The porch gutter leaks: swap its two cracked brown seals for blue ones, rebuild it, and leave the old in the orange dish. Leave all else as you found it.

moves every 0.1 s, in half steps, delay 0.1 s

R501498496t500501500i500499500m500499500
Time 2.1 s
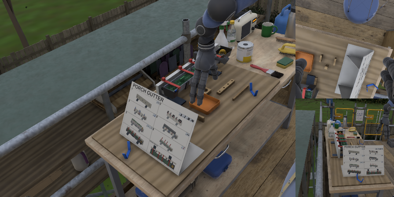C537 R538668472500600499443499418152t500408677i515590678m485590678e637561516

R497496508500502500500t500509500i500491500m500491500
R494494525500504500500t500512500i500488500m500488500
R488494549500508500500t500511499i500489499m500489499
R483494570500514500500t500508499i500490499m500490499e512498498
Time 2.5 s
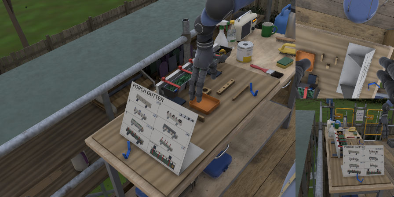C537 R536668476500600499442499419139t500419677i515580679m485580679e638561516

R478494588502520500500t500506500i500489500m500489500e509490491
R477494594502524500500t500506500i500488500m500488500
R477496594502526500500t500506500i500488500m500488500
R477496595502526500500t500507500i500488500m500488500
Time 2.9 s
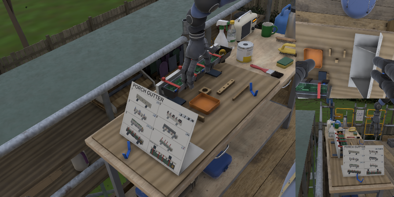C537 R532667493500600499432499427120t500426677i515568678m485568678e639561516

R477496595504526501500t500508500i500488500m500488500
R477496595504528501500t500509500i500488500m500488500e482496497
R477496594504528501500t500509500i500488500m500488500e477488490
R475494593504526501500t500509500i500488500m500488500e472496496
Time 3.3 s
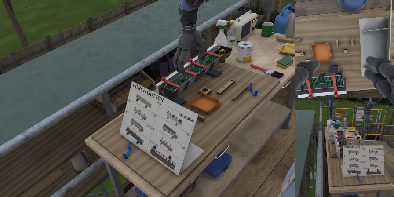C537 R526667518500600499417499444092t500437677i515552678m485552678e637562517

R475496595502526500500t500509500i500488500m500488500
R476500597502528500500t500510500i500489500m500489500
R477504595502528500500t500510500i500495500m500495500
R477508594504528501500t500512500i500496500m500496500
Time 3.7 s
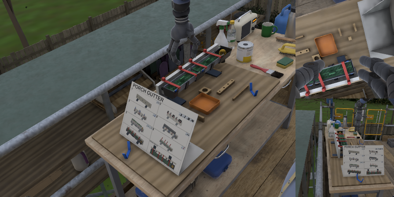C537 R522667536500600498409500460070t500447677i515539678m485539678e630562516

R475518591504526501500t500512500
R476530587504526501500t500504499i500496499m500496499
R479546580504526501500t500516496i500485497m500485497
R483560570502528500500t500505499i500497499m500497499
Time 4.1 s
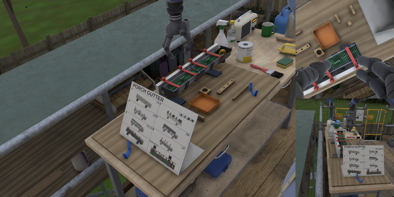C537 R516672557500600499402500478054t500459677i515535678m485535678e620566519

R487574555502526500500t500517497i500490498m500490498
R490582537504520501500t500496502i500508502m500508502
R495574519504514501500
R497556506502510502500e494546527
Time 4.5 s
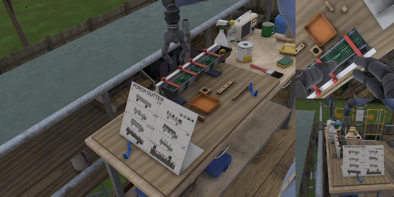C537 R513690571501600500400501498038t500469675i515530677m485530677e613576524

R498532498
hold
hold
hold
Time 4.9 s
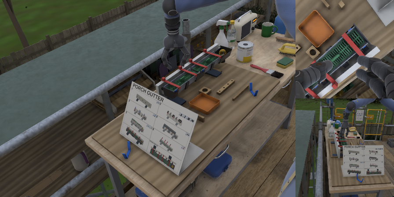C537 R513696571500600500400500501049t500463676i515535678m485535678e613581528

hold
hold
R501496494
R501494494
hold
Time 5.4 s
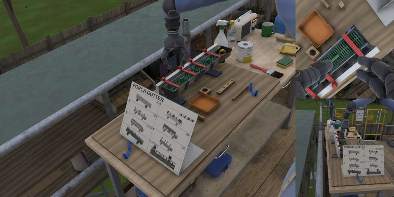C537 R513696571500600500400500501049t500463676i515535678m485535678e613581528

hold
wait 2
R502496498
R504496499500502500500 B500500501
R506496499
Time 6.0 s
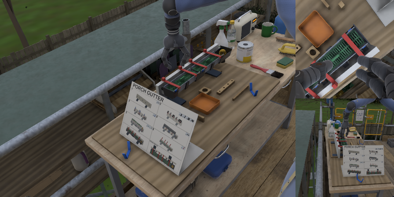C537 R513696571500600500400500501049t500463676i515535678m485535678e613581528

R508496499 B501501502
R510496500 B501501503
R510496500 B501501503
R514496502500502500500 B500501503
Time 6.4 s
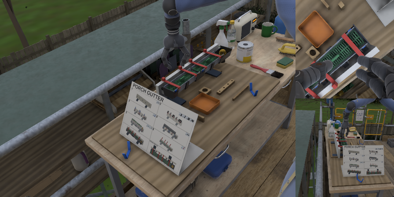C537 R513696571500600500400500501049t500463676i515535678m485535678e613581528

R517496505 B501501504
R518496503502502500500 B501501504
R517498505 B501502504
R521498505500502498500 B501502505
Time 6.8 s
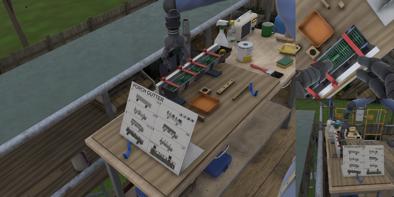C537 R513696571499600500400499502049t500463676i515535678m485535678e614581528

R523496506 B501502506
R525498506500504500500 B501502507
R529498507 B502502507
R529496509500502500500 B502502507
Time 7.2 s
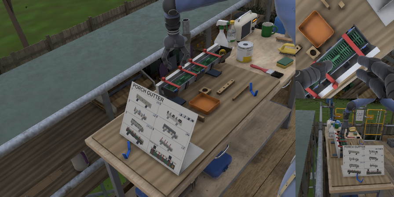C537 R513696571500600500400500502049t500463676i515535678m485535678e614581528

R529496511500504500500 B502502507
R531496509 B502503508
R533496509500502500500 B502503509
R533496511500504500500 B502503509
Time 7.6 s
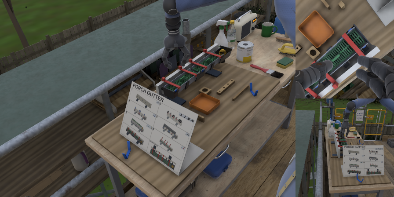C537 R513696571500600500400500501049t500463676i515535678m485535678e614582529

R535496512 B502503509
R539496512500504498500 B502503509
R541498513500504498500 B502503510
R540498515500504500500 B502503510
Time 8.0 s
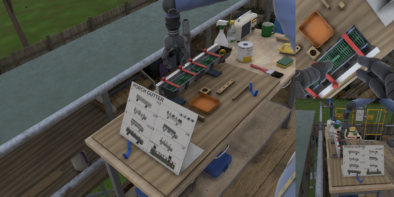C537 R513696571500600500400500502049t500463676i515535678m485535678e614582529

R540496515500504500500 B502503511
R542496515500504500500 B503504511
R542496515500504500500 B503504511
R544496515500506500500e533518511 B503504511
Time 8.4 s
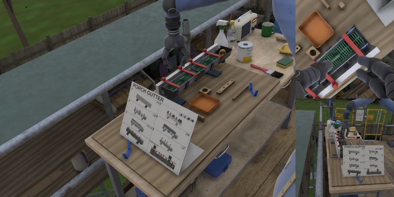C537 R513696571500600500400500501049t500463676i515535678m485535678e614583530

R546498516e533518511 B502503512
R548498516502504498500e531516509 B502504512
R548496516502506498500 B503504512
R546496516500506500500 B503504512
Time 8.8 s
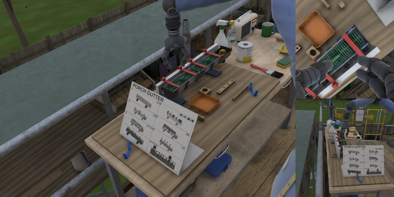C537 R513696571500600500400500501049t500463676i515535678m485535678e615586531

R548496518500504500500 B503504513
R552498518500504498500 B503504513
R550496518500506500500 B503504512
R550496518500506500500 B503504513
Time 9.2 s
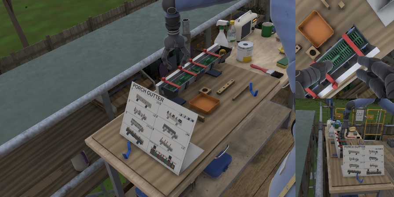C537 R513696571500600500400500501049t500463676i515535678m485535678e615588532

R552496516500506500500 B503504513
R550496516500504498500 B503504513
R552498518500504498500 B503504513
R550496518500506498500 B503504513
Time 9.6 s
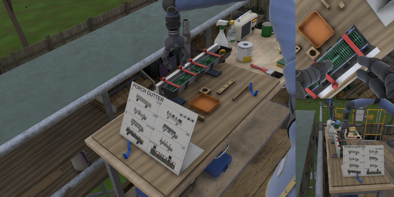C537 R513696571500600500400500501049t500463676i515535678m485535678e616591532

R552498518500506500500 B503504513
R552496518500506500500 B503505513
R554498519 B503505513
R550496516502504498500 B503504513
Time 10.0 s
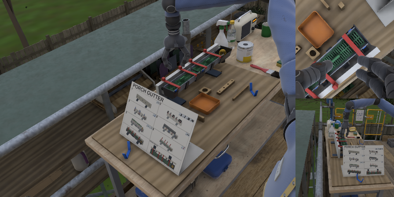C537 R513696571499600500400499502049t500463676i515535678m485535678e616595533

R550496516500506498500 B503504513
R550498518500506500500 B503504513
R550498518500506500500e532514503 B503504513
R550496518e529502499 B503504513
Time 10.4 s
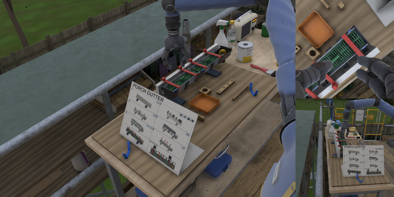C537 R513696571499600500400499502049t500463676i515535678m485535678e616600533

R548494518502504498500e527498496 B502504513
R548496516502506498500e527500496 B502504513
R550496516500506500500e527500496 B503504512
R548498516500504500500e527500496 B503504512
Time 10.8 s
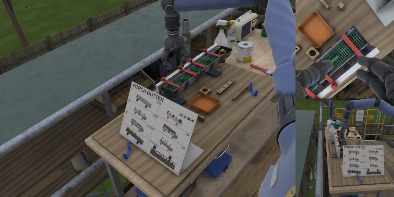C537 R513696571500600500400500502049t500463676i515535678m485535678e615600531

R546498516500504498500e525502498 B503504512
R544496515500504498500e523500498 B503504511
R544496515500506500500e525500496 B503503511
R544496515e525502496 B502503511
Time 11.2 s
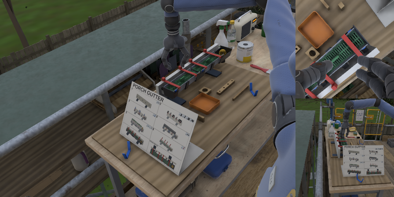C537 R513696571500600500400500501049t500463676i515535678m485535678e614600530

R544496515500504500500e523502498 B502503511
R542496513500504498500e521502497 B502504510
R539498512502504498500e519502497 B502504510
R537498512502504498500 B502503510
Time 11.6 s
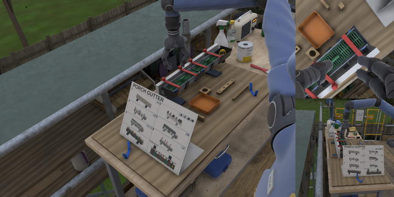C537 R513696571500600500400500502049t500463676i515535678m485535678e614600528

R539496512500504500500 B503503510
R537498512500504500500 B502503509
R535496512 B502503508
R535494510500504500500 B502502508
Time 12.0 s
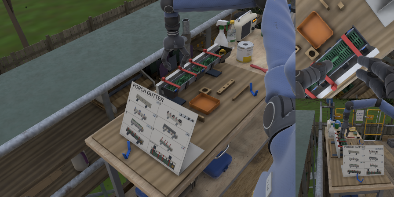C537 R513696571500600500400500502049t500463676i515535678m485535678e613600526

R531496509 B502502508
R529498509500502500500 B501502508
R527496508500502498500 B501502507
R527494506 B502502506
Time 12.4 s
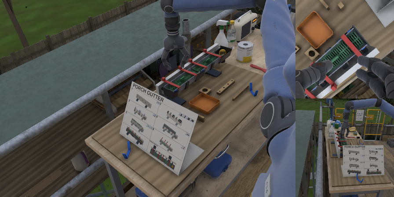C537 R513696571500600500400500501049t500463676i515535678m485535678e612600524

R525496506500504500500 B502502506
R523498506 B501502506
R521498505 B501502505
R519496505 B501502504
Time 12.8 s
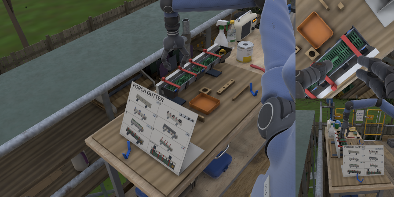C537 R513696571500600500400500502049t500463676i515535678m485535678e611599523

R517496505502502500500 B501501504
R516496503 B501501504
R514496502500502500500 B501501504
R512496502
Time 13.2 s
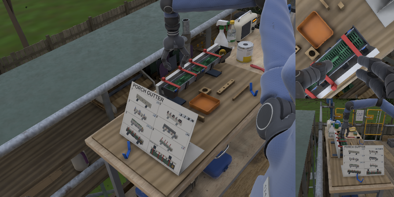C537 R513696571500600500400500501049t500463676i515535678m485535678e611598522

R510496502 B500501502
R508496499
R505496497
R504496499 B500500501
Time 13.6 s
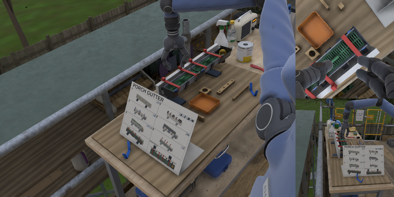C537 R513696571500600500400500501049t500463676i515535678m485535678e610597521

hold
hold
hold
R503484496e486482496
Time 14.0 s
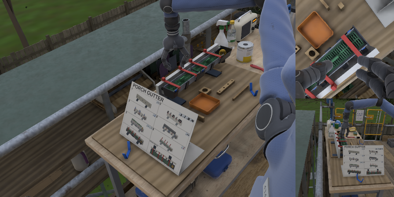C537 R513696571500600500400500501049t500463676i515535678m485535678e610597521

R498474500t500504500i500495500m500495500e478458486
R481474503t500512500i500488500m500488500e459456487
R462484510i500488500m500488500e440470494
R449498516t500504499i500496499m500496499e430492507
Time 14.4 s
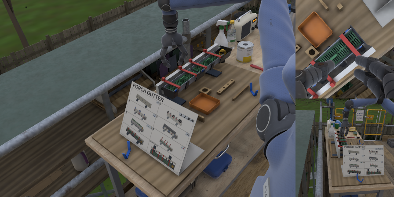C537 R511692572500600500400500501040t500468677i515531678m485531678e606589518

R445508517t500516495i500487496m500487496e429508513
R451530516t500504499i500496499m500496499e432504509
R462552512t500517494i500486496m500486496e437496502
R477564506t500495503i500503502m500503502e451502504
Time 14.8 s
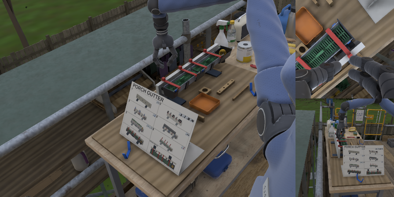C537 R498697576501600499400501501015t500482674i515519676m485519676e592587519

R490568500e471526514
R500556500e489536518
R502540498
R503516496
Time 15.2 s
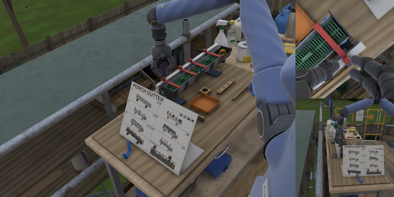C537 R496711577500600499400501501021t500478677i515521678m485521678e586588520

R501502494502500500500
hold
hold
R503508496
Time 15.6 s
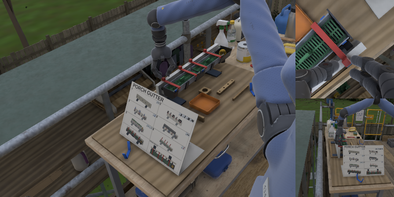C537 R495712577500600500400500501021t500477677i515521678m485521678e586590521

R503520496
R502522498
R502516498t500504500i500496500m500496500
R503510496t500505500i500495500m500495500
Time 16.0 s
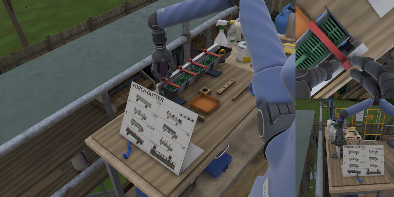C537 R495717577500600500400500501021t500477677i515521678m485521678e586592522

R503504496t500505500i500495500m500495500
R503500496500500502500t500505500i500495500m500495500
Rt500500499i500495500m500495500
Rt500499500i500495500m500499500
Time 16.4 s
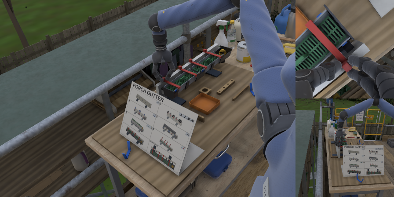C537 R496718577500600500400500501012t500482677i515516678m485516678e586593522

Ri500495500
Rt500506498i500496498m500495498
Rt500519492i500488494m500485494
R499492494t500526487i500482491m500479491
R495488491
R495482491t500526487i500482492m500479491
